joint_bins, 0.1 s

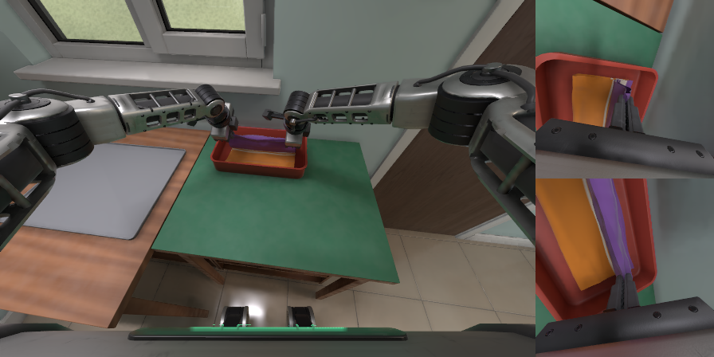R joints 88 15 -112 70 -114 58 -14, 617 -87 888, 48 -6 -87, 87 -12 49, 2. L joints 81 23 -98 65 66 -53 -46, 648 135 889, 49 -6 -87, 86 -12 49, 2. Torso joints 435. Base. Head 0 51. Camera 116 0 1302, 62 0 -78, 0 -100 0

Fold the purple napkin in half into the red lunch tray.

126 128 129 127 136 131 123 1 129 129 125 130 137 125 126 0 125 128 128 128 128 128
